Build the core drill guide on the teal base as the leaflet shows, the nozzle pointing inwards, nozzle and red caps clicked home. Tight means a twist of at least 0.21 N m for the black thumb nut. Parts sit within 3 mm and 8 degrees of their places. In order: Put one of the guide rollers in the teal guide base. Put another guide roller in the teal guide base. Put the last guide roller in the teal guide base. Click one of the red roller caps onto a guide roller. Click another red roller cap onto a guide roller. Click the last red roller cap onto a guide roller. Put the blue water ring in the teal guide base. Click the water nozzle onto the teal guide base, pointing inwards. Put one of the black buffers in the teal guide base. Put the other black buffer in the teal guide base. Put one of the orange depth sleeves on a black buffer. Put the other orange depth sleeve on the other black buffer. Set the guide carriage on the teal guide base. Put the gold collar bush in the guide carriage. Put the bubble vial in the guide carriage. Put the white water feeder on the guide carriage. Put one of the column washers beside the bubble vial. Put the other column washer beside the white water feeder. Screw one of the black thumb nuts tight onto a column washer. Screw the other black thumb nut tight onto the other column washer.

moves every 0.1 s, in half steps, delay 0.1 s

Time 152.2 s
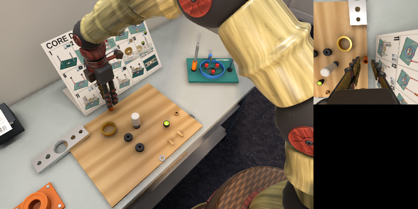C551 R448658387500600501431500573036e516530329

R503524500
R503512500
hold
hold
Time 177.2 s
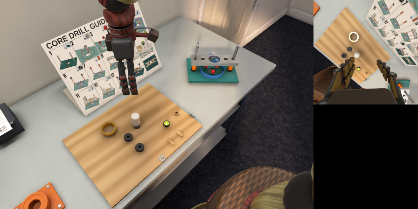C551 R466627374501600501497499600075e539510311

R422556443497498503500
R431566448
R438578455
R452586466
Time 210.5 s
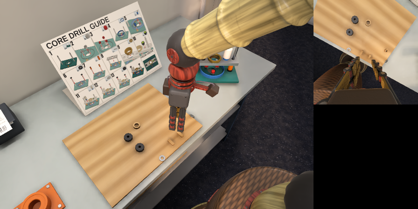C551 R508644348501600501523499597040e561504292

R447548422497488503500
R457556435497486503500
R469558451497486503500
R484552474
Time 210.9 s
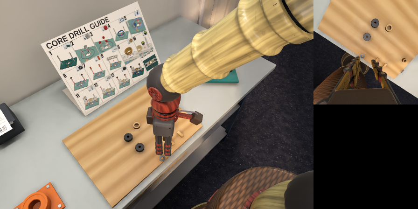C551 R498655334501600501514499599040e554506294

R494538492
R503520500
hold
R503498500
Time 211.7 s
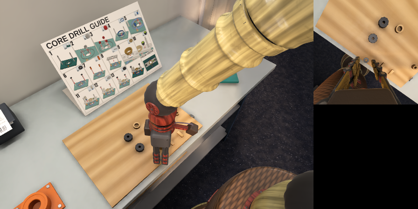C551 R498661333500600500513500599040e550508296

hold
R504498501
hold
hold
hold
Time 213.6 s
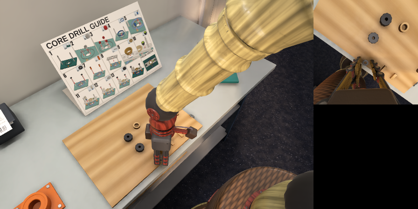C551 R498667334500600500512500599030e546511300

hold
hold
hold
hold
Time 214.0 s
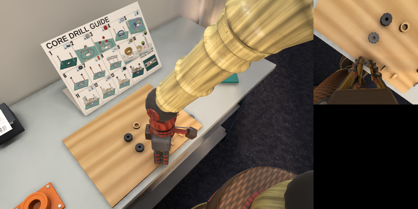C551 R498667334500600500512500599020e546511300

hold
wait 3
R503478500
R506454505
R514432529500504500500
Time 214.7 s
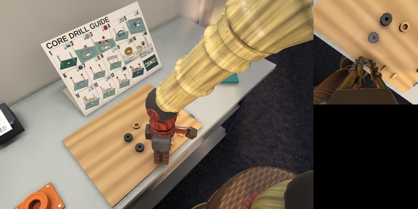C551 R498663334500600500512500599020e549509298

R524424553500508500500
R531426575500508500500
R535432588501508499500
R535440594501508499500
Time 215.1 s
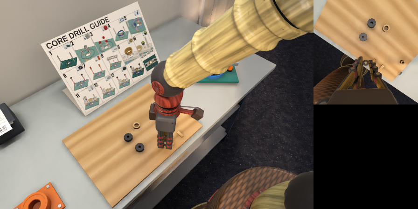C551 R503649348499600500517501599020e557505296

R537444595500506497500
R538446596501506499500
R540448598
R541452599503504497500
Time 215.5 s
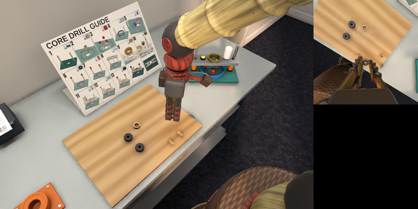C551 R510638368499600499521501598020e559505300

R540454601
R541456602501502499500
R541456602
R541458602
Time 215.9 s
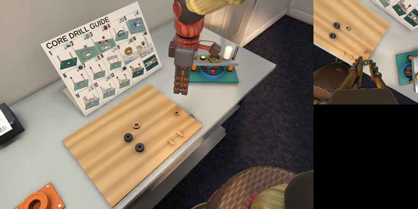C551 R518630388499600499523501597020e559505308

R540462601
R538464602501498499500
R540466604501496499500
R540468604503494500500
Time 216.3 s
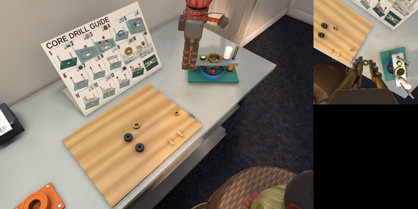C551 R526623410500600499521501598020e559509320

R541474602
R541478602504496498500
R540488601501496499500
R532506588501500499500
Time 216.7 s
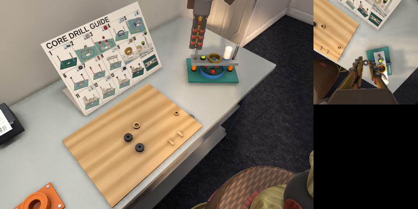C551 R534619432500600499518501598020e559515335

R526526569503504500500
R514534538
R505532510
R498518496
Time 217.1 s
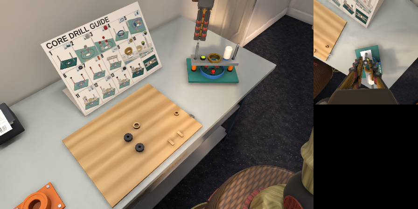C551 R538626442500600500519500598020e559520344

hold
hold
hold
hold
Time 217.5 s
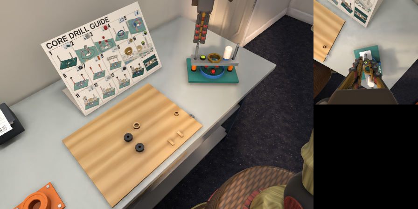C551 R538627441500600500520500598020e559520344

hold
R500496494
R498496493
hold
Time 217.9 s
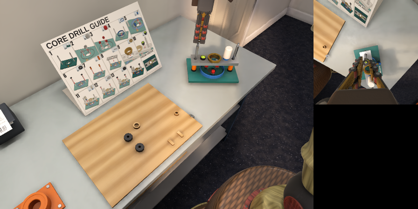C551 R538627441500600500520500598020e559520343

hold
hold
R497504497499500499500
R496512499500500497500
R496518499
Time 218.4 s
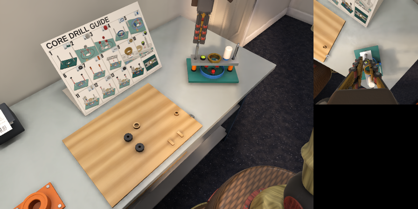C551 R537628441500600500520500598020e559521344

R499516499
R501514496
R501512496500500500510
R501506496500500500508
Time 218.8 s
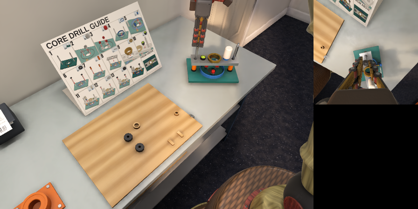C551 R537632441501600500519500598020e558522345

R500500497
hold
hold
hold
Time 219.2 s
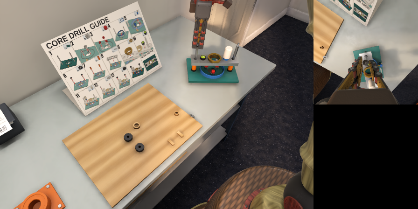C551 R537633441501600500519500598028e558522345

hold
R503490497
R503486497500500503485
R501486496
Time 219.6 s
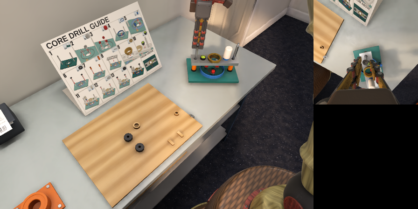C551 R537631441500600500520500598025e559522345

hold
hold
R500498497
R500504497
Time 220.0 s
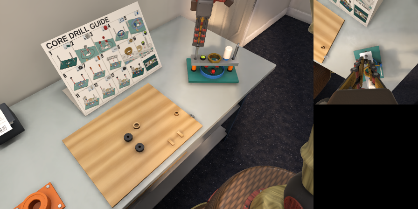C551 R537631441500600500519500598013e559522345

R500508497
R500506497
hold
R503500497
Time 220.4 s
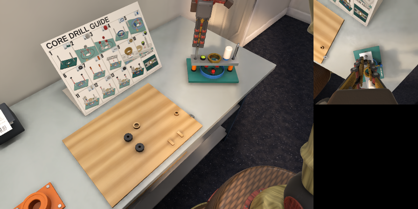C551 R537632441500600500519500598013e559522345

R506500497
hold
hold
R497500497
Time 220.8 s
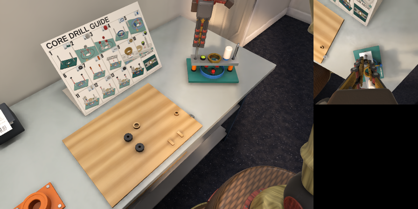C551 R538632441500600500519500598013e559522345

R491500497
R490500499
R494500497
R503500497
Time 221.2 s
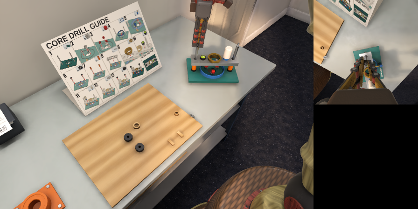C551 R537632441500600500520500598013e558522346

R508500494
R508500494
R505498494500500500519
R504492496
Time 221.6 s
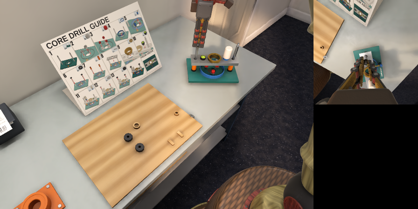C551 R537632441500600500519500598013e559522345

R501484496
R499478499
R496476499
hold
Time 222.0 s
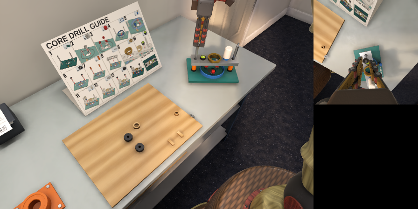C551 R537629441500600500519500598032e559521344

R497492497
hold
hold
R501476496
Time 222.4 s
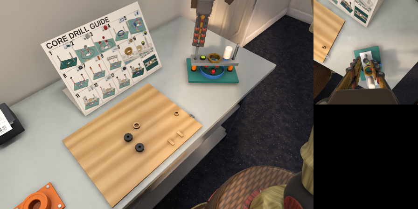C551 R537629441500600500519500598032e559521344

R500452492500496500513
R499426475501480499500
R496422449500460500500
R491440420500444500500
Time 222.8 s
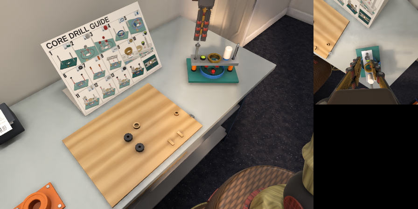C551 R537617437500600500506500600032e560516337

R488472398500434500500
R488504390500430500500
R488522390499430499500
R490538394499432499500
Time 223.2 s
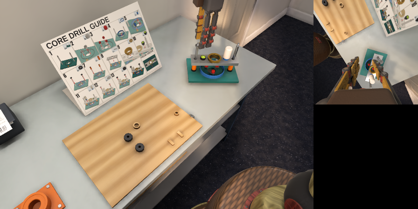C551 R534616415500600501458499591045e562508320

R488548398497432500500
R490556403497430500500
R490562408497430500500
R493568414500430500500
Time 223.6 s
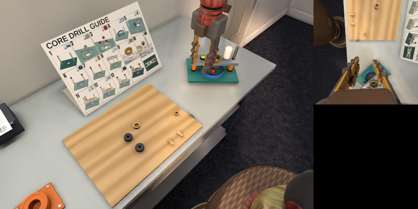C551 R532628396500600500420500560045e563505309

R492574421500432500500
R494584428500432500500
R494590439497436500500
R496588458497454500500
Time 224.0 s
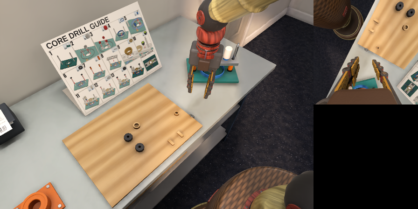C551 R531645381501600501401500516045e562507307

R498582476499474501500
R501564487
R503544494
R501518499
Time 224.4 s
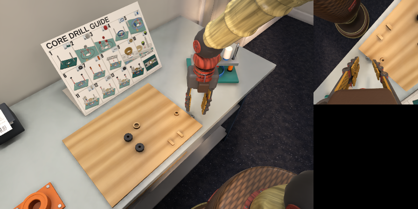C551 R530659378500600500400500504045e558511314

hold
R501496499
hold
hold
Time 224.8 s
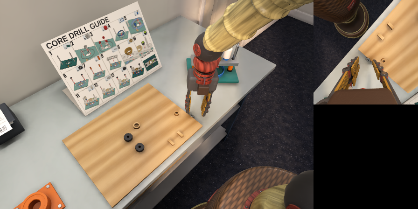C551 R531660378500600500400500504045e558511314

hold
R501498501
hold
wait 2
R503508500500486500500
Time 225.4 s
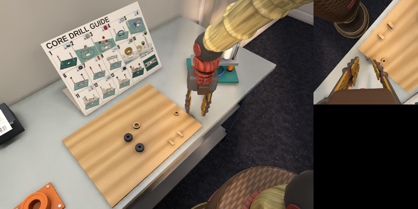C551 R531660378500600500400500504045e558511315

R501518501500474500500
R501524501500474500500
R501524501500480500500
R506520500
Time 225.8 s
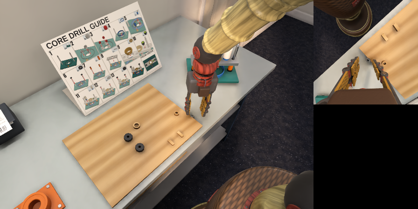C551 R531664379500600500401500490045e557513318

R507514501
R510504504
R511498505
R514498505503500500500
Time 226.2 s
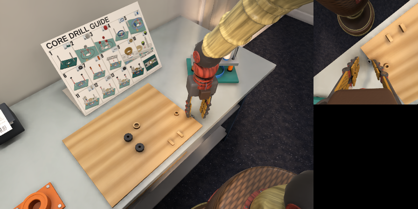C551 R532667379500600500401500487045e557514320

R511498505
hold
R503498500
hold
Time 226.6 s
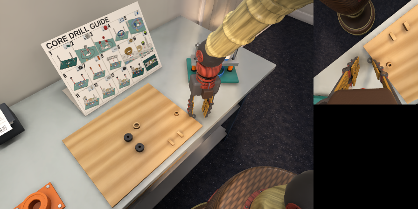C551 R534667380500600501401500486045e557514320

hold
R501474499500504500500
R501450499500512500505
R501430499500534500500
R501428496500556500500
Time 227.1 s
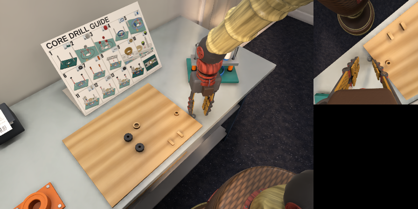C551 R534661380500600501400500493045e560511314

R497442494500570500500
R497470492500572500500
R497516494499566499500
R499550499500556500500
